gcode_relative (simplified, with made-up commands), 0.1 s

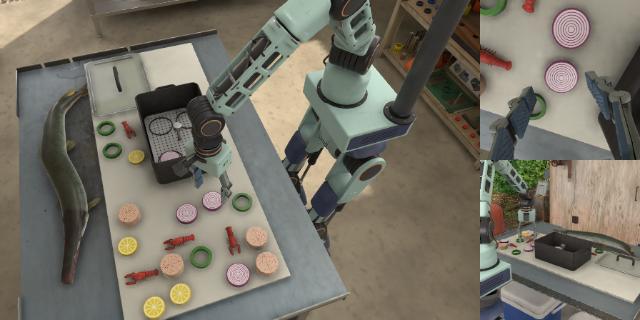R 488 161 87, 0 0 -100, 60 -80 0, 75. Base. Camera 609 697 957, -21 -56 -81, -94 33 1

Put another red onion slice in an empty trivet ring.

G91 G1 X-0.2 Y-0.4 Z-4.6
